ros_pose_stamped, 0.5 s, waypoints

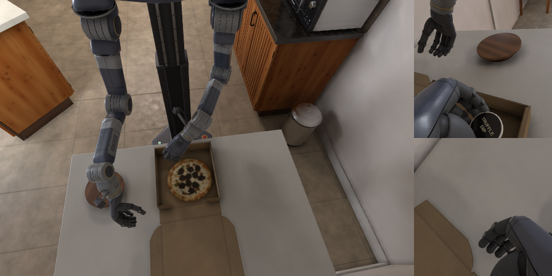R 621 -202 917, 35 75 -56, 40 -66 -63, 52, tips 15 14 124, 21 80 125, 4 80 125, -12 81 122, -28 83 109. L 340 -56 910, -24 -26 -93, -69 72 -3, 41, tips 15 -15 124, 21 -72 126, 4 -71 125, -13 -65 122, -27 -67 110. Base. Camera 817 10 1829, -49 11 -87, 15 99 3
right_pose: {position: {x: 0.6213, y: -0.2022, z: 0.9174}, orientation: {x: -0.877, y: -0.114, z: -0.250, w: 0.395}}
right_gripper: {position: 0.0518}
right_thumb: {thumb_x: 0.0149, thumb_y: 0.0136, thumb_z: 0.1244}
right_index: {index_x: 0.0210, index_y: 0.0804, index_z: 0.1251}
right_middle: {middle_x: 0.0038, middle_y: 0.0804, middle_z: 0.1250}
right_ring: {ring_x: -0.0123, ring_y: 0.0805, ring_z: 0.1219}
right_little: {little_x: -0.0277, little_y: 0.0830, little_z: 0.1094}
left_pose: {position: {x: 0.3404, y: -0.0559, z: 0.9101}, orientation: {x: 0.366, y: -0.913, z: 0.079, w: 0.162}}
left_gripper: {position: 0.0408}
left_thumb: {thumb_x: 0.0147, thumb_y: -0.0154, thumb_z: 0.1243}
left_index: {index_x: 0.0208, index_y: -0.0717, index_z: 0.1258}
left_middle: {middle_x: 0.0044, middle_y: -0.0706, middle_z: 0.1251}
left_ring: {ring_x: -0.0128, ring_y: -0.0648, ring_z: 0.1216}
left_little: {little_x: -0.0275, little_y: -0.0674, little_z: 0.1095}
base: {forward: 0.0000, left: 0.0000, turn_left: 0.000}

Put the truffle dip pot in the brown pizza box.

right_pose: {position: {x: 0.6528, y: -0.1983, z: 0.8818}, orientation: {x: -0.879, y: -0.111, z: -0.250, w: 0.390}}
right_gripper: {position: 0.0519}
right_thumb: {thumb_x: 0.0150, thumb_y: 0.0137, thumb_z: 0.1244}
right_index: {index_x: 0.0209, index_y: 0.0798, index_z: 0.1250}
right_middle: {middle_x: 0.0038, middle_y: 0.0805, middle_z: 0.1249}
right_ring: {ring_x: -0.0123, ring_y: 0.0807, ring_z: 0.1220}
right_little: {little_x: -0.0276, little_y: 0.0823, little_z: 0.1092}
left_pose: {position: {x: 0.3439, y: -0.0853, z: 0.8554}, orientation: {x: 0.342, y: -0.922, z: 0.080, w: 0.165}}
left_gripper: {position: 0.0259}
left_thumb: {thumb_x: 0.0156, thumb_y: -0.0272, thumb_z: 0.1230}
left_index: {index_x: 0.0203, index_y: -0.0639, index_z: 0.1244}
left_middle: {middle_x: 0.0042, middle_y: -0.0675, middle_z: 0.1242}
left_ring: {ring_x: -0.0128, ring_y: -0.0654, ring_z: 0.1215}
left_little: {little_x: -0.0273, little_y: -0.0678, little_z: 0.1095}
